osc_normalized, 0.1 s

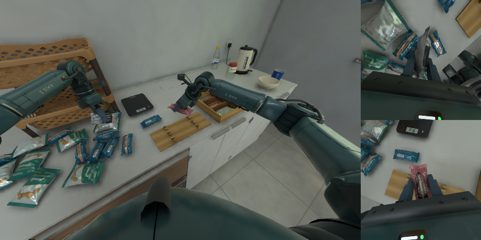R 594 -64 1056, 37 46 -81, 80 -60 3, 36. L 549 280 1060, -18 -13 -97, -64 -74 22, 29. Base. Head -8 44. Camera 111 -11 1433, 71 -10 -69, -14 -99 0

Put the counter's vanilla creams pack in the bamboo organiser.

[-0.056, 0.116, -0.006, -0.004, 0.006, 0.176, 0.36, -0.003, -0.008, -0.001, -0.061, -0.044, -0.089, 0.51, 0.000, 0.000, 0.000, 0.000, 0.000]
